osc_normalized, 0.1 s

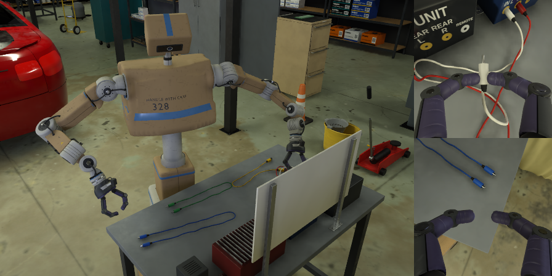R 382 -311 101, 47 39 -79, 64 -77 0, 22, tips 0 -19 130, 0 19 131. L 339 517 81, 61 -28 -74, -21 -96 19, 8, tips 0 13 129, 0 -11 130. Base. Camera 1568 -352 1054, -83 29 -48, 33 94 -1

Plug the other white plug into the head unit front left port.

[0.000, 0.000, 0.000, 0.000, 0.000, 0.000, 0.66, 0.000, 0.000, 0.000, 0.000, 0.000, 0.000, -0.005, 0.142, -0.006, -0.016, 0.009, 0.139, 1.00, 0.000, 0.000, 0.000, 0.000, 0.000, 0.000, 0.000, 0.000, 0.000]
